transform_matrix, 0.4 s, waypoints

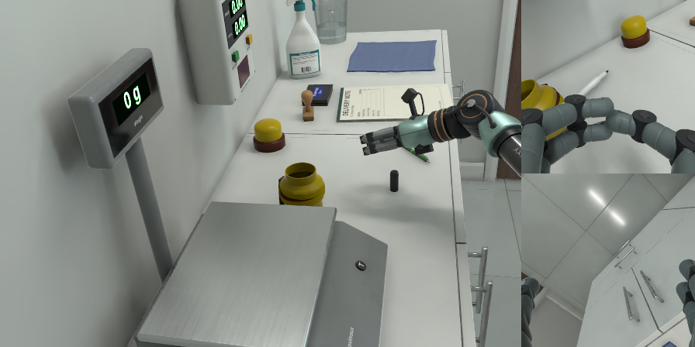R 657 -237 145, 0 0 -100, 0 100 0, 126, tips 0 -75 146, 12 74 147, -12 74 147. L 553 459 100, 80 45 -41, 31 -88 -36, 0, tips 0 7 129, 12 -4 130, -12 -3 130. Camera -214 1089 653, 77 -38 -52, -51 -85 -12
right matrix: -1.000 0.000 -0.001 0.657 0.000 1.000 -0.002 -0.237 0.001 -0.002 -1.000 0.145; gripper: 0.126; thumb: 0.000 -0.075 0.146; index: 0.012 0.074 0.147; middle: -0.012 0.074 0.147
left matrix: 0.522 0.309 0.795 0.553 -0.157 -0.882 0.445 0.459 0.838 -0.357 -0.412 0.100; gripper: 0.000; thumb: 0.000 0.007 0.129; index: 0.012 -0.004 0.130; middle: -0.012 -0.003 0.130

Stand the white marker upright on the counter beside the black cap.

right matrix: -1.000 0.000 -0.001 0.656 0.000 1.000 -0.001 -0.237 0.001 -0.001 -1.000 0.145
left matrix: 0.602 0.313 0.735 0.574 -0.147 -0.861 0.487 0.478 0.785 -0.401 -0.472 0.095; thumb: 0.000 0.012 0.130; index: 0.012 -0.010 0.131; middle: -0.012 -0.009 0.130
